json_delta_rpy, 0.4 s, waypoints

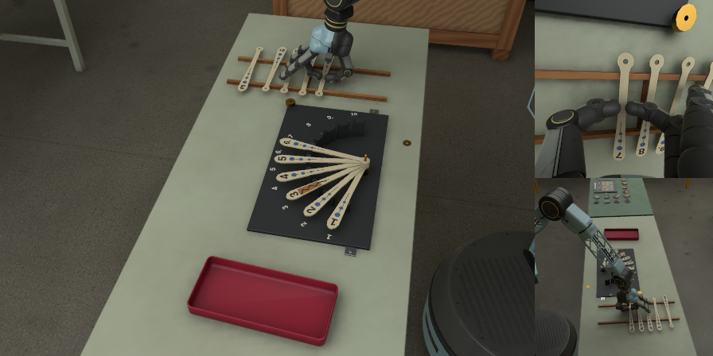R 619 -426 10, 15 -4 -99, 94 -30 16, 6, tips 0 -17 158, 30 110 169, 0 12 159, -30 103 172. Camera 855 937 1008, -3 -70 -71, -100 8 -4

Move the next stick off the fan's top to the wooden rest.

{"arm": {"position": {"x": -0.7, "y": 0.8, "z": -1.4}, "grip": 0.08, "thumb": {"thumb_x": 0.0, "thumb_y": -4.0, "thumb_z": -0.5}, "index": {"index_x": 0.0, "index_y": 2.9, "index_z": -1.9}, "middle": {"middle_x": 0.0, "middle_y": 4.5, "middle_z": 0.1}, "ring": {"ring_x": 0.0, "ring_y": 5.7, "ring_z": -3.0}}}
